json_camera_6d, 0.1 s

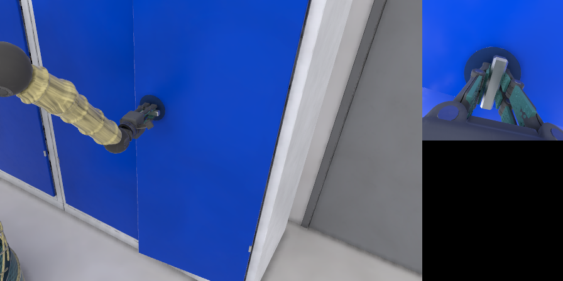R -235 -114 1422, 34 -49 80, -3 85 53, 21. Camera 1723, 9 -82 -56
{"arm": {"position": [-0.235, -0.114, 1.422], "rotation": [0.938, 0.210, -0.274, -0.034, 0.845, 0.534], "gripper": 0.021}}

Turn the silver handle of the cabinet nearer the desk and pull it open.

{"arm": {"position": [-0.248, -0.089, 1.382], "rotation": [0.965, 0.191, -0.180, -0.063, 0.834, 0.549], "gripper": 0.001}}
